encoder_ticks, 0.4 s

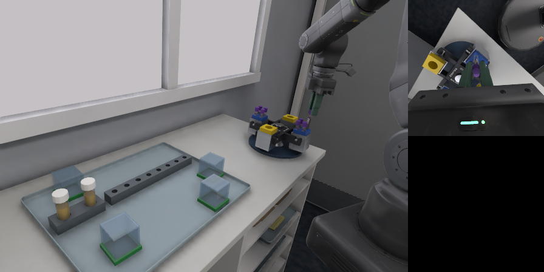R joints 12 31 92 0 56 -81, 488 -162 993, 0 0 -100, -93 36 0, 14. Torso joints 484. Base. Camera -130 561 1264, 81 -41 -42, -41 -91 8
2190,2403,3100,2047,2689,1122,14,484,0,0,2048

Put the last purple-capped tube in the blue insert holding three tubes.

2192,2438,3122,2047,2632,1120,9,484,0,0,2048
